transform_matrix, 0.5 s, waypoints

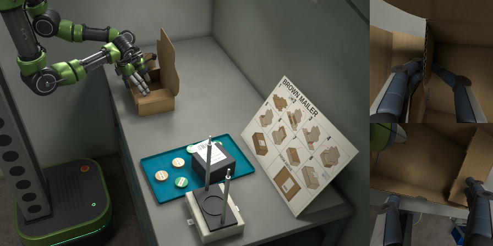R 453 -66 876, 29 -15 -95, 36 -90 26, 126, tips 0 -72 147, 12 74 146, -12 74 147. L 549 56 822, 35 15 -93, -2 -99 -17, 0, tips 0 6 143, 12 -8 145, -12 -7 146. Base. Camera 175 -1364 1814, 28 70 -66, 93 -37 0
right matrix: 0.888 0.359 0.289 0.453 0.413 -0.898 -0.154 -0.066 0.204 0.256 -0.945 0.876; gripper: 0.126; thumb: 0.000 -0.072 0.147; index: 0.012 0.074 0.146; middle: -0.012 0.074 0.147
left matrix: 0.938 -0.025 0.347 0.549 -0.081 -0.985 0.150 0.056 0.338 -0.169 -0.926 0.822; gripper: 0.000; thumb: 0.000 0.006 0.143; index: 0.012 -0.008 0.145; middle: -0.012 -0.007 0.146
base: 0.000 0.000 0.000

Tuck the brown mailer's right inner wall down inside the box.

right matrix: 0.941 0.327 0.085 0.458 0.321 -0.944 0.077 -0.066 0.105 -0.045 -0.993 0.843; thumb: 0.000 -0.076 0.145; index: 0.012 0.074 0.148
left matrix: 0.948 -0.035 0.315 0.542 -0.085 -0.985 0.148 0.059 0.305 -0.167 -0.938 0.804; thumb: 0.000 -0.017 0.129; index: 0.012 0.015 0.134; middle: -0.012 0.015 0.135
base: 0.000 0.000 0.001
